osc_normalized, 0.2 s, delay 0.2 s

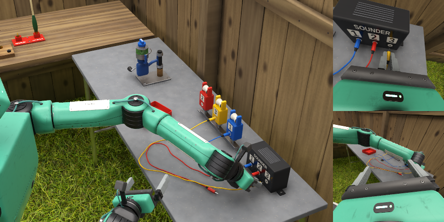R 537 -38 210, 31 95 -7, 89 -26 37, 110. L 890 145 42, 66 34 -67, 46 -89 0, 10. Base. Camera 633 -1029 1153, -3 82 -57, 100 4 0

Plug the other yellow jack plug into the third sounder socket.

[0.000, 0.000, 0.000, 0.000, 0.000, 0.000, -1.00, 0.024, 0.012, 0.006, 0.000, 0.000, 0.000, 1.00, 0.000, 0.000, 0.000]
